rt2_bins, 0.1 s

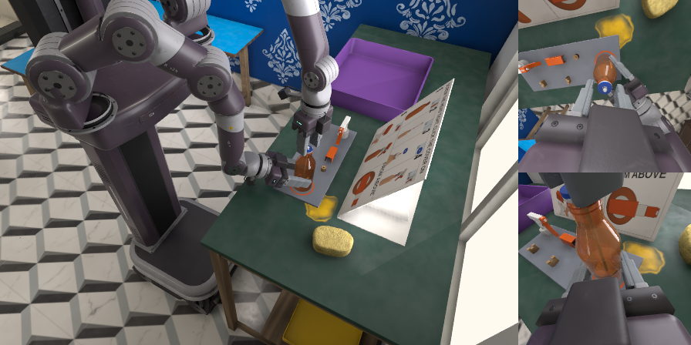R 464 117 59, 72 54 -43, 60 -80 0, 55. L 465 119 179, 0 0 -100, -34 -94 0, 40. Base. Camera 656 -504 814, -31 57 -76, 88 48 0

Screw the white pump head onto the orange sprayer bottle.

0 128 128 128 128 128 128 145 129 137 139 128 128 140 146 128 128 128
